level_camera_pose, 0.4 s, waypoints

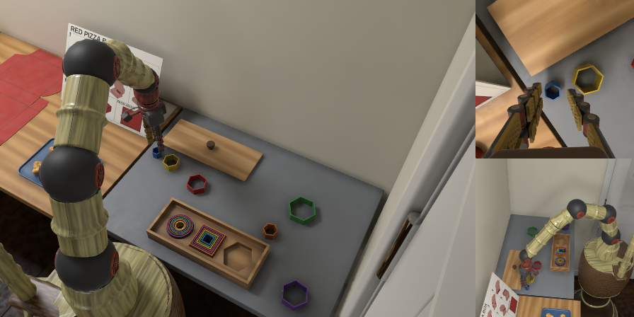R -272 1181 1024, 0 100 -1, 55 -1 -84, 42. Base. Camera 1253, 0 78 63, 100 0 0
R432795506500600499555499416042 B500500500

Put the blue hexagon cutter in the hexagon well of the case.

R430802506
